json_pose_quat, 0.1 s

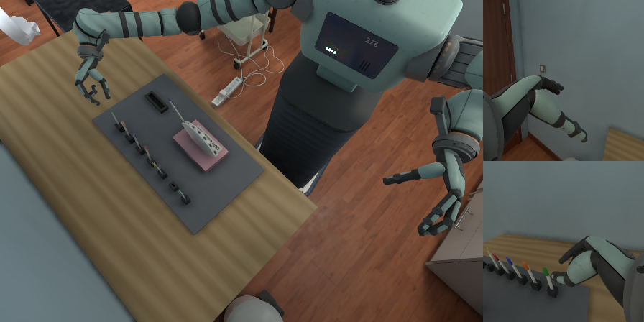R 537 -533 134, 19 74 -64, 98 -20 6, 11, tips 12 23 104, 13 56 105, 5 36 62. L 466 226 394, 72 -43 -54, -66 -67 -35, 81, tips 13 10 103, 18 -89 104, 3 -89 105. Base. Camera 736 29 829, -36 -16 -92, -55 83 8
{"right": {"position": [0.537, -0.533, 0.134], "rotation": [0.246, -0.695, -0.581, -0.344], "gripper": 0.011, "thumb": [0.012, 0.023, 0.104], "index": [0.013, 0.056, 0.105], "middle": [0.005, 0.036, 0.062]}, "left": {"position": [0.466, 0.226, 0.394], "rotation": [0.025, 0.779, -0.407, 0.477], "gripper": 0.081, "thumb": [0.013, 0.010, 0.103], "index": [0.018, -0.089, 0.104], "middle": [0.003, -0.089, 0.105]}, "base": [0.000, 0.000, 0.000]}

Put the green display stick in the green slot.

{"right": {"position": [0.537, -0.533, 0.133], "rotation": [0.245, -0.696, -0.581, -0.343], "gripper": 0.010, "thumb": [0.012, 0.022, 0.104], "middle": [0.004, 0.036, 0.061]}, "left": {"position": [0.467, 0.226, 0.394]}}
